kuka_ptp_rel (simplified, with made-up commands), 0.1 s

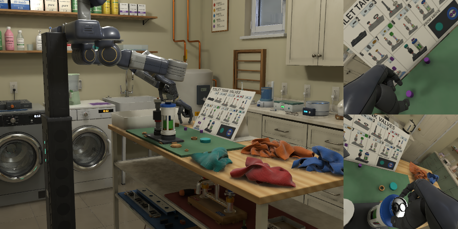R joints 20 77 -85 110 44 -115 111, 443 -76 237, 1 1 -100, 85 -53 0, 30, tips 15 16 124, 16 76 125, 7 45 63, -10 43 56, -22 41 51. L joints 20 83 -124 55 74 -27 46, 670 139 68, 0 0 -100, -98 19 0, 21, tips 15 -21 124, 15 -72 125, 6 -43 74, -10 -40 66, -22 -39 60. Torso joints 704. Base. Camera -468 -1840 451, 46 87 -15, 88 -47 0

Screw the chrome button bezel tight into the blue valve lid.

R: GRIP(14.7)
